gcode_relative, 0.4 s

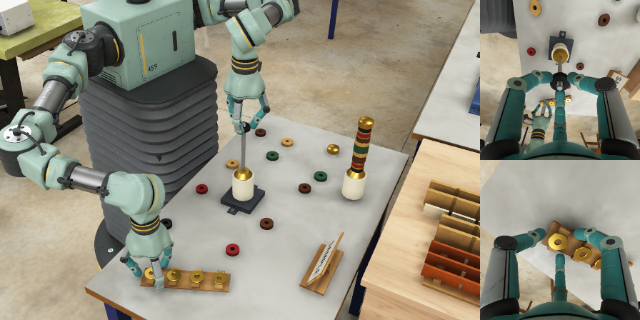R 508 -432 21, 0 0 -100, 82 58 0, 52, tips 0 -34 147, 29 17 147, -29 17 147. L 489 -92 244, 0 0 -100, 64 77 0, 27, tips 0 21 146, 19 -10 146, -18 -10 146. Base. Camera 1112 -852 888, -51 61 -61, 76 65 1

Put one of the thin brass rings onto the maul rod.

T2 G91 G1 X0.1 Y0.5 Z-53.7 A0.0 B0.0 C0.0 S11.3
